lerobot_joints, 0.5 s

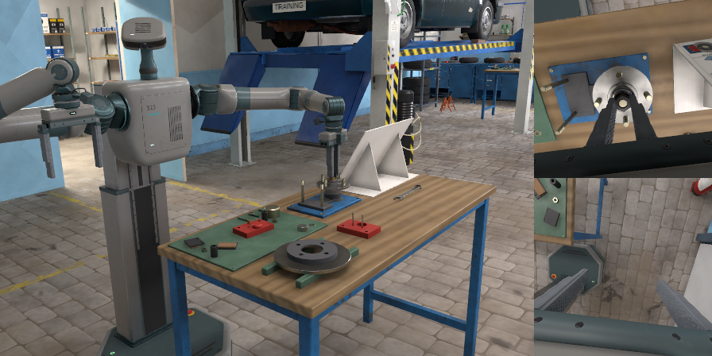R joints 47 89 -13 134 -66 114 -130, 325 -455 297, 0 0 -100, 0 -100 0, 128. L joints 77 73 -77 107 86 -91 -146, 524 484 111, 0 0 -100, -1 100 0, 26. Torso joints 740. Base. Camera 1609 -1095 621, -65 71 -27, 75 67 -3
{"right_j1.pos": 46.5, "right_j2.pos": 88.8, "right_j3.pos": -13.2, "right_j4.pos": 134.1, "right_j5.pos": -66.1, "right_j6.pos": 113.8, "right_j7.pos": -130.1, "right_grip.pos": 100, "left_j1.pos": 76.6, "left_j2.pos": 73.2, "left_j3.pos": -77.4, "left_j4.pos": 106.9, "left_j5.pos": 86.0, "left_j6.pos": -90.9, "left_j7.pos": -146.1, "left_grip.pos": 20, "t1.pos": 739.7, "forward.pos": 0.0, "left.pos": 0.0, "turn_left.pos": 0.0}

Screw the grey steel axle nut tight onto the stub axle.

{"right_j1.pos": 46.5, "right_j2.pos": 88.8, "right_j3.pos": -13.2, "right_j4.pos": 134.1, "right_j5.pos": -66.0, "right_j6.pos": 113.8, "right_j7.pos": -130.2, "right_grip.pos": 100, "left_j1.pos": 77.2, "left_j2.pos": 73.2, "left_j3.pos": -78.1, "left_j4.pos": 107.1, "left_j5.pos": 86.2, "left_j6.pos": -90.7, "left_j7.pos": -163.8, "left_grip.pos": 13, "t1.pos": 739.4, "forward.pos": 0.0, "left.pos": 0.1, "turn_left.pos": 0.0}
